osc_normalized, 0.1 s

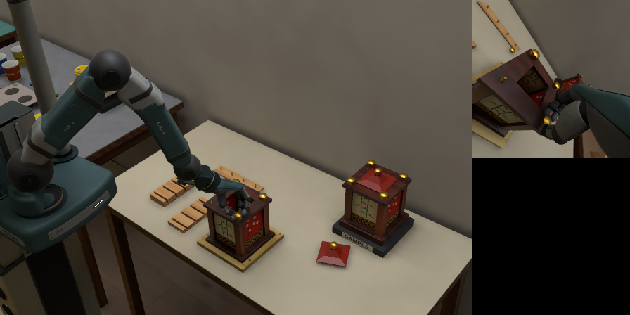R 393 401 188, 33 -9 -94, 26 97 0, 16, tips 16 32 124, 24 64 125, 6 63 124. Base. Camera 1258 -616 1361, -52 62 -59, 80 60 -7

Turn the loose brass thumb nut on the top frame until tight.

[0.002, 0.000, -0.003, 0.024, 0.063, -0.092, 0.98, 0.000, 0.000, 0.000, 0.000, 0.000, 0.000, 0.000, 0.000, 0.000, 0.000, 0.000, 0.000]
